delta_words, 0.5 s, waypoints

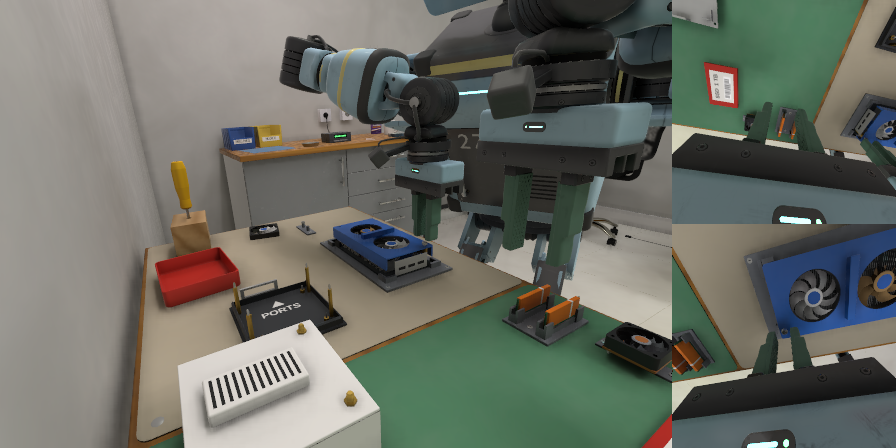R 141 202 537, -1 100 0, -46 0 89, 19. L 179 128 289, -1 100 0, -45 -1 89, 33. Base. Camera 274, -2 32 95, 100 6 0

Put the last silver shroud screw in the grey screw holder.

R left 5 down 11 near 1 tipaway 0 L right 0 B500500500
